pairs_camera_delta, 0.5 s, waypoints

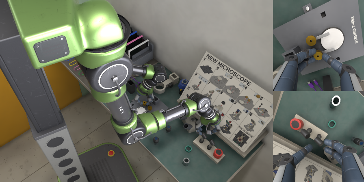R 338 198 1309, 1 63 78, -98 -14 12, 30, tips 0 -24 146, 12 23 147, -12 23 146. L 45 64 1518, 1 63 78, -97 18 -13, 15, tips 0 18 144, 12 -14 146, -12 -14 146. Base. Camera 1991, 0 -63 -78

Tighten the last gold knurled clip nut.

R: position x=+0 y=+0 z=+0 grip=-1 thumb thumb_x=+0 thumb_y=+0 thumb_z=+0 index index_x=+0 index_y=+1 index_z=+0 middle middle_x=+0 middle_y=+0 middle_z=+0 | L: position x=+0 y=-1 z=-2 rotation rx=+0.0 ry=-10.8 rz=-13.3 grip=+4 thumb thumb_x=+0 thumb_y=+1 thumb_z=+0 index index_x=+0 index_y=-2 index_z=+0 middle middle_x=+0 middle_y=-2 middle_z=+0 | base forward=+0 left=+0 turn_left=+0.0
